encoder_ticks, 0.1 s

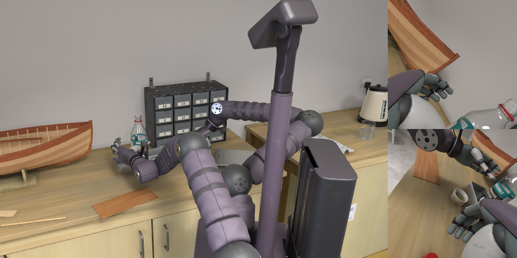R joints -19 -59 -53 131 -42 54 -36, 207 -544 76, 0 0 -100, 98 19 0, 64, tips 15 3 140, 21 81 141, 4 82 140, -12 82 136, -27 85 121. L joints -68 74 -12 76 12 -42 83, 489 -532 151, -3 -100 0, -100 3 -1, 114, tips 15 24 137, 21 -109 141, 4 -109 140, -13 -110 136, -28 -111 118. Torso joints 489. Camera 115 851 806, 8 -92 -39, -100 -9 1
1831,1381,1440,3541,1576,2667,1635,64,15,3,140,21,81,141,4,82,140,-12,82,136,-27,85,121,1272,2891,1917,2910,2184,1568,2987,114,15,24,137,21,-109,141,4,-109,140,-13,-110,136,-28,-111,118,489

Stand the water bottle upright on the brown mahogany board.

1829,1380,1430,3546,1569,2660,1634,61,15,6,140,21,78,141,4,79,141,-12,79,136,-27,82,121,1270,2899,1918,2897,2190,1574,2983,114,15,19,138,21,-103,141,4,-103,140,-13,-104,136,-28,-106,120,489
